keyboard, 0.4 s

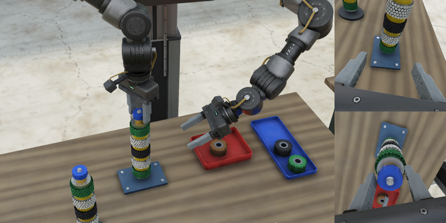R -73 860 1009, 0 100 0, -73 0 68, 47. L 71 972 1041, -85 49 -18, -21 0 98, 74. Camera 1890, 0 64 76, 100 -1 0

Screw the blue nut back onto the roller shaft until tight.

R> w1 x40
